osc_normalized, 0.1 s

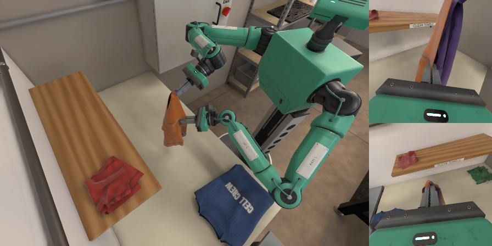R 649 -32 1254, 84 23 -50, 26 -96 0, 3. L 636 14 1111, 83 -44 -34, -47 -88 0, 3. Base. Camera 818 473 1776, -22 -54 -81, -95 31 5

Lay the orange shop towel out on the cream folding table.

[0.000, 0.000, 0.000, 0.000, 0.000, 0.000, 0.99, -0.038, 0.032, 0.026, 0.010, 0.017, -0.025, 1.00, 0.000, 0.000, 0.000]
